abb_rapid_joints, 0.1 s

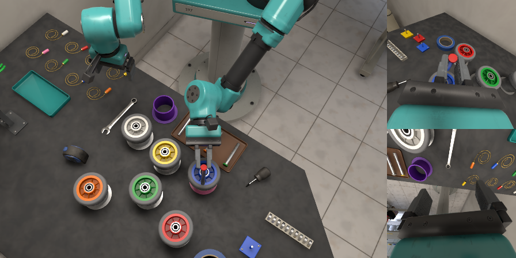R joints -8 36 90 -23 60 21, 671 -250 216, 0 0 -100, 0 -100 0, 94. L joints -11 57 85 -138 49 136, 882 80 193, 92 26 -29, 27 -96 0, 18. Camera 1170 122 1032, -41 -10 -91, -26 97 1
T_ROB_R: MoveAbsJ [-8.3,35.8,89.6,-23.2,59.8,20.9], vmax, fine, tool0;
T_ROB_R: g_MoveTo 94.0;
T_ROB_L: MoveAbsJ [-10.5,57.5,85.3,-137.8,49.1,136.0], vmax, fine, tool0;
T_ROB_L: g_MoveTo 17.6;

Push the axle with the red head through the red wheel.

T_ROB_R: MoveAbsJ [-8.2,35.8,89.6,-23.1,59.8,20.9], vmax, fine, tool0;
T_ROB_L: MoveAbsJ [-10.9,65.0,73.6,-139.5,55.2,135.6], vmax, fine, tool0;
T_ROB_L: g_MoveTo 17.0;
